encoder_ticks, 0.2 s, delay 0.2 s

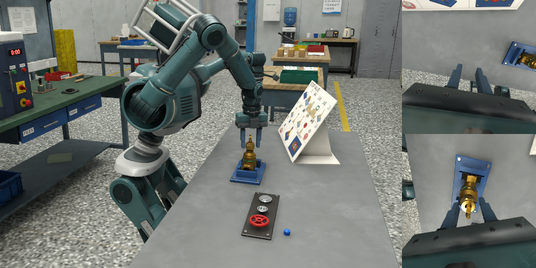R joints 142 -5 -138 110 -33 42 129, 359 0 940, 0 0 -100, 91 42 0, 46. L joints 120 71 -103 129 -72 96 -122, 329 271 1011, 0 0 -100, 0 -100 0, 32. Torso joints 350. Base. Camera 557 -1316 1434, -27 91 -32, 96 28 -1
3664,1987,482,3295,1678,2530,3511,46,3417,2850,877,3518,1226,3142,663,32,350,0,0,2048

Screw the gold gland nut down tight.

3607,2044,541,3295,1555,2582,3222,46,3417,2851,877,3518,1226,3142,663,32,350,0,0,2048
